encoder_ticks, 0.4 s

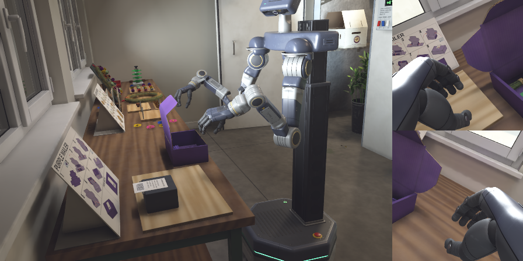R joints 33 27 13 95 55 -97 -37, 498 -325 917, 26 43 -86, 89 24 39, 30, tips 15 25 124, 21 69 125, 4 69 125, -13 70 122, -27 72 109. L joints 38 21 -8 112 47 -89 -14, 492 256 937, 26 -37 -89, -94 12 -32, 35, tips 15 -21 124, 21 -71 125, 4 -71 125, -13 -72 121, -28 -74 109. Torso joints 529. Base. Camera 798 1503 1346, -19 -93 -30, -97 22 -7
2419,2359,2196,3131,2678,944,1632,30,15,25,124,21,69,125,4,69,125,-13,70,122,-27,72,109,2475,2291,1956,3320,2585,1040,1890,35,15,-21,124,21,-71,125,4,-71,125,-13,-72,121,-28,-74,109,529,0,0,2048

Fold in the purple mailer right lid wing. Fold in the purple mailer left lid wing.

2359,2423,2199,3081,2649,990,1854,30,15,25,124,21,69,125,4,69,125,-13,69,122,-27,72,110,2442,2385,1989,3191,2631,1066,2035,28,15,-26,124,21,-66,125,4,-68,125,-13,-70,121,-27,-72,109,529,0,0,2048
